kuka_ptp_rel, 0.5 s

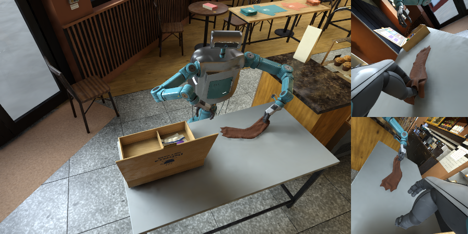R joints 65 68 -27 114 101 -82 -17, 472 -284 207, 2 4 -100, 53 85 5, 72, tips 15 4 125, 21 90 125, 4 91 126. L joints 80 59 -75 100 111 -46 -46, 533 178 67, 8 -23 -97, -31 92 -24, 2, tips 13 -34 125, 17 -51 125, 5 -51 126. Torso joints 199. Base. Camera 1339 -750 1162, -68 21 -70, 31 95 -2

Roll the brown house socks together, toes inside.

R: PTP_REL {A1 -0.03, A2 0.01, A3 0.00, A4 0.05, A5 -0.02, A6 0.03, A7 0.03}
R: GRIP(71.6)
L: PTP_REL {A1 -2.55, A2 1.84, A3 0.10, A4 -2.52, A5 0.56, A6 -2.29, A7 -4.97}
L: GRIP(0.0)
